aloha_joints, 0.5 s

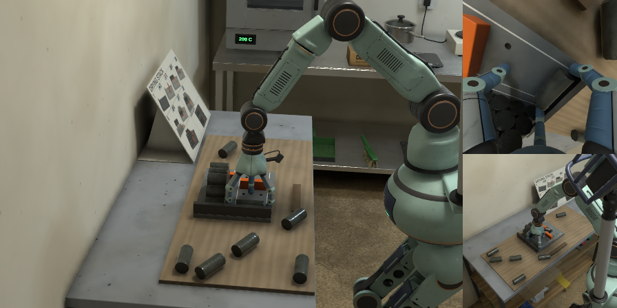R joints -11 35 104 5 32 -85, 470 110 52, 0 7 -100, -3 100 7, 105, tips 0 -61 147, 52 30 147, -52 30 147. Torso joints 279. Base. Camera 374 1714 993, 9 -89 -44, -99 -10 2
[-0.185, 0.618, 1.814, 0.081, 0.565, -1.486, 0.74, 0.000, -0.061, 0.147, 0.052, 0.030, 0.147, -0.052, 0.030, 0.147, 0.279, 0.000, 0.000, 0.000]

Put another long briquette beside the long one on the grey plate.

[-0.221, 0.570, 1.795, 0.023, 0.638, -1.462, 0.75, 0.000, -0.062, 0.147, 0.053, 0.031, 0.147, -0.053, 0.031, 0.147, 0.279, 0.000, 0.000, 0.000]
